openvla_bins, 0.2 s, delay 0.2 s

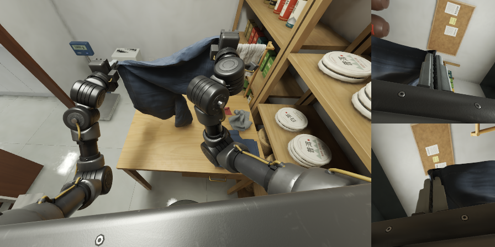R 127 -293 464, 7 -83 55, 0 55 84, 2. L -294 -250 568, 6 -76 65, 0 -65 -76, 3. Base. Head -6 54. Camera 1627, 0 -58 -81

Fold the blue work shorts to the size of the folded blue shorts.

128 128 128 128 128 128 1 128 128 128 128 128 128 0 90 128 128 128 128
